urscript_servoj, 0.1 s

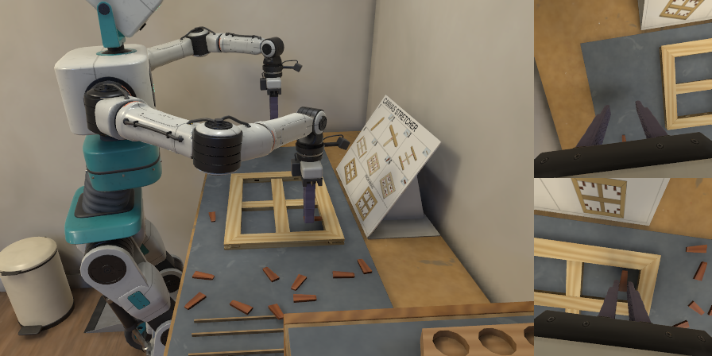R joints 84 54 -91 93 -94 84 54, 492 -309 54, 0 -1 -100, -25 -97 1, 19. L joints 100 29 -98 78 99 -89 35, 540 160 153, 0 0 -100, -23 -97 0, 58. Torso joints 363. Base. Camera 162 -1144 613, 23 86 -45, 96 -27 -3
servoj([1.4641, 0.9392, -1.5931, 1.6158, -1.6458, 1.4701, 0.9343]) # right
rq_move(217) # right
servoj([1.7506, 0.5026, -1.7125, 1.3683, 1.7361, -1.5485, 0.6176]) # left
rq_move(139) # left
set_torso([0.363])
set_base([0.000, 0.000, 0.0000])

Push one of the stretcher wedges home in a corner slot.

servoj([1.4300, 0.9251, -1.5996, 1.6064, -1.6621, 1.4310, 0.9323]) # right
rq_move(225) # right
set_base([0.000, 0.000, -0.0001])
